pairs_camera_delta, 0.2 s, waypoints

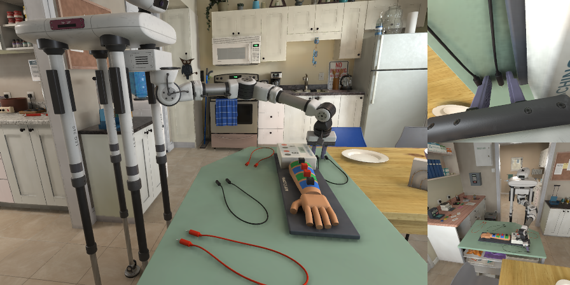R 473 60 1119, 11 81 57, -98 -2 21, 28. Base. Camera 392, -3 -96 -27

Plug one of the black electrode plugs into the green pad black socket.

position x=+0 y=+6 z=+3 rotation rx=-0.2 ry=-0.1 rz=+0.5 grip=-1 | base forward=+0 left=+0 turn_left=+0.0
